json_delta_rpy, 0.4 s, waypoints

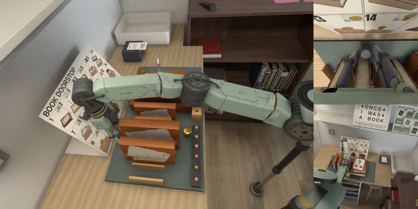R 816 264 920, -19 -7 -98, 34 -94 0, 41. Base. Camera 424 522 1570, 37 -53 -76, -88 -47 -10

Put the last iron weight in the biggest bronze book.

{"arm": {"position": {"x": -0.4, "y": -0.2, "z": -1.5}, "grip": 0.01}}
